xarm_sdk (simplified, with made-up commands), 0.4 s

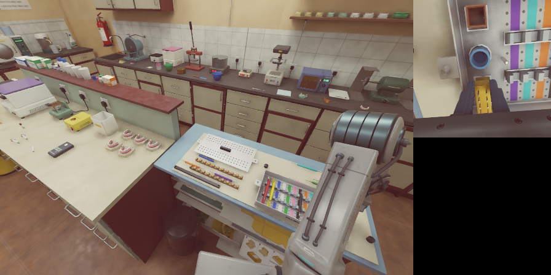R 441 -330 49, 0 1 -100, 30 95 1, 23. Base. Camera 8 165 725, 75 14 -64, 18 -98 0
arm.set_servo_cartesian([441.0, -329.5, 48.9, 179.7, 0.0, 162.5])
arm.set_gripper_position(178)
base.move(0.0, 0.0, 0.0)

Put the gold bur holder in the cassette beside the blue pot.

arm.set_servo_cartesian([440.8, -329.2, 44.4, 179.7, 0.1, 162.5])
arm.set_gripper_position(0)
